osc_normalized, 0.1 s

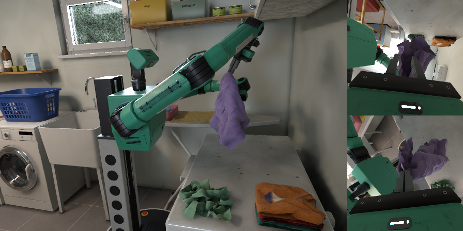R 526 -7 445, -43 20 -88, 80 -38 -47, 2. L 527 176 236, -34 -84 -42, 93 -38 -1, 33. Base. Camera 528 -1168 551, -24 94 -26, 97 23 -6

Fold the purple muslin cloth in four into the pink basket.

[0.000, 0.000, 0.000, 0.000, 0.000, 0.000, 0.99, 0.000, 0.000, 0.000, 0.000, 0.000, 0.000, 0.40, 0.000, 0.000, 0.000]
